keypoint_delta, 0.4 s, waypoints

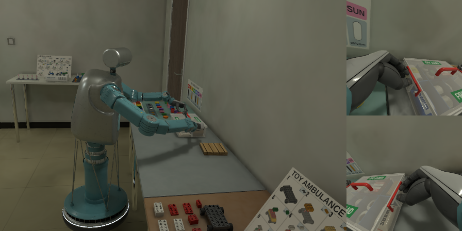R 187 622 1728, -18 51 84, 98 0 21, 11, tips 15 33 124, 20 58 124, 4 61 125. L 113 621 2068, 19 51 -84, -98 0 -22, 11, tips 15 -33 124, 20 -58 124, 4 -61 125. Base. Camera 1482, 2 30 95, 100 -7 0

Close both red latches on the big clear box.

R500498496504499502493499501t501507498i501501500m500498499 L499499504493498497502497499t500500501i502496502m500500501 B500500500
